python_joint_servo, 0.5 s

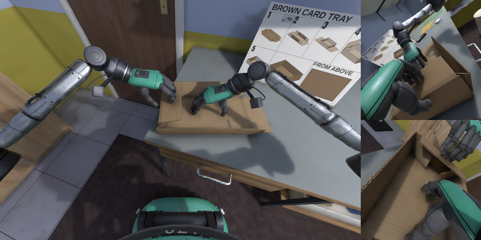R joints 55 46 -49 101 88 -71 -48, 488 -113 795, 1 3 -100, 8 100 3, 96, tips 15 -11 122, 21 106 124, 4 106 125, -13 107 121, -28 104 102. L joints 55 44 -43 102 102 -68 -53, 482 62 868, 2 -32 -95, 0 95 -32, 48, tips 15 -15 124, 21 -79 126, 4 -77 125, -12 -79 122, -27 -81 110. Torso joints 182. Base. Head 0 44. Camera 163 1 1218, 57 0 -82, 0 -100 0
right.servo_j([0.955, 0.811, -0.848, 1.758, 1.544, -1.238, -0.837])
right.gripper.move(0.096)
right.move_thumb(0.015, -0.011, 0.122)
right.move_index(0.021, 0.106, 0.124)
right.move_middle(0.004, 0.106, 0.125)
right.move_ring(-0.013, 0.107, 0.121)
right.move_little(-0.028, 0.104, 0.102)
left.servo_j([0.957, 0.771, -0.752, 1.784, 1.785, -1.185, -0.921])
left.gripper.move(0.048)
left.move_thumb(0.015, -0.015, 0.124)
left.move_index(0.021, -0.079, 0.126)
left.move_middle(0.004, -0.077, 0.125)
left.move_ring(-0.012, -0.079, 0.122)
left.move_little(-0.027, -0.081, 0.110)
torso.move(0.182)
base.move(0.000, 0.000, 0.000)
head.move(0.001, 0.767)

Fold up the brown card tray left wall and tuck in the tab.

right.servo_j([0.944, 0.813, -0.847, 1.755, 1.550, -1.228, -0.844])
right.gripper.move(0.087)
right.move_thumb(0.019, -0.007, 0.123)
right.move_index(0.022, 0.106, 0.124)
right.move_middle(0.004, 0.105, 0.126)
right.move_ring(-0.013, 0.106, 0.121)
right.move_little(-0.028, 0.104, 0.103)
left.servo_j([0.839, 0.790, -0.670, 1.753, 1.965, -1.130, -1.100])
left.gripper.move(0.050)
left.move_thumb(0.015, -0.014, 0.124)
left.move_index(0.022, -0.074, 0.126)
left.move_middle(0.003, -0.086, 0.127)
left.move_ring(-0.012, -0.080, 0.122)
left.move_little(-0.027, -0.082, 0.109)
torso.move(0.181)
